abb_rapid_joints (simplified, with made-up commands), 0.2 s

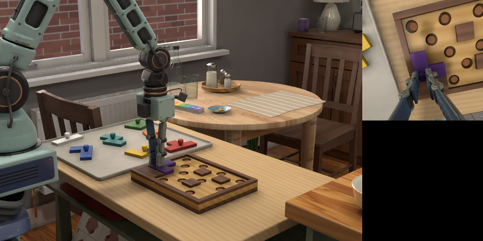R joints 17 24 4 125 -3 31 -14, 403 -93 58, 0 0 -100, 4 -100 0, 16. Torso joints 379. Base. Camera -434 -1195 578, 62 73 -29, 76 -65 -1
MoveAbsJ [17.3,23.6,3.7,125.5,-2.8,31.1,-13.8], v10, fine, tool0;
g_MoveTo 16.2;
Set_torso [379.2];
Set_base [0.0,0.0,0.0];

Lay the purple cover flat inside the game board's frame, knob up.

MoveAbsJ [17.2,23.9,3.7,125.0,-2.9,31.8,-13.7], v10, fine, tool0;
g_MoveTo 31.5;
Set_base [-0.1,0.0,0.0];
